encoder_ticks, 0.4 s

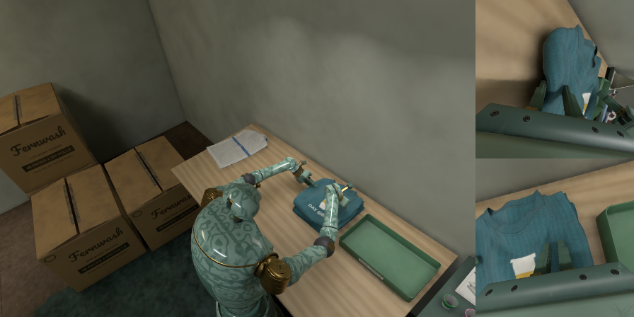R joints 73 0 -47 57 55 -97 -114, 707 -51 92, 49 3 -87, 5 -100 0, 14. L joints 69 23 -46 48 108 -73 -146, 704 165 52, 33 -65 -68, 4 -71 70, 31. Torso joints 266. Base. Camera -186 -667 1428, 33 67 -67, 82 -55 -14
2883,2051,1512,2701,2675,939,746,14,2835,2313,1529,2599,3282,1212,389,31,266,0,0,2048

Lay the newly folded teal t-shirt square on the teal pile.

2883,2051,1512,2701,2675,939,745,14,2834,2315,1528,2606,3281,1212,395,25,266,0,0,2048
